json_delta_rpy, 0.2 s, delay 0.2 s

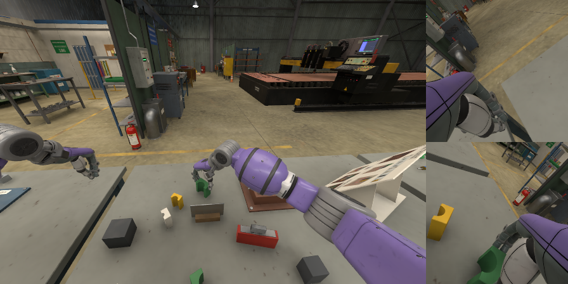R 594 -1 62, 0 0 -100, 72 69 0, 61, tips 15 7 125, 23 83 125, 6 83 126, -10 40 66. L 560 380 169, 0 0 -100, -100 4 0, 0, tips 15 -44 124, 24 -53 126, 6 -51 125, -10 -41 60. Base. Head -5 31. Camera 163 -7 520, 85 -7 -51, -8 -100 0

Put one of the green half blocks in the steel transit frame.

{"right": {"grip": 0.57, "thumb": {"thumb_x": 0.0, "thumb_y": 2.6, "thumb_z": -0.5}, "index": {"index_x": 0.2, "index_y": 0.8, "index_z": -0.4}, "middle": {"middle_x": 0.0, "middle_y": -2.3, "middle_z": -0.5}}}
